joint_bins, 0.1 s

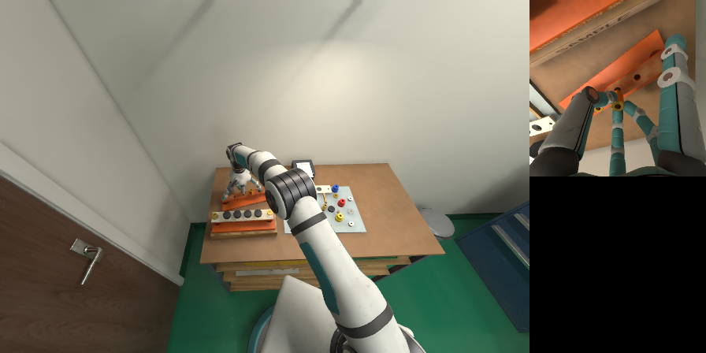R joints -51 65 55 0 60 12, 507 551 955, 0 0 -100, 78 63 -1, 14, tips 0 -14 146, 98 -32 141, 9 12 146, -9 12 146, -89 -29 145. Torso joints 796. Base. Camera 14 221 1738, 60 25 -76, 39 -92 0

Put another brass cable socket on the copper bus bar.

128 128 128 128 128 128 0 128 128 128 128 128 128 128 128 128 128 128 128 128 128 128 128 128 128 128
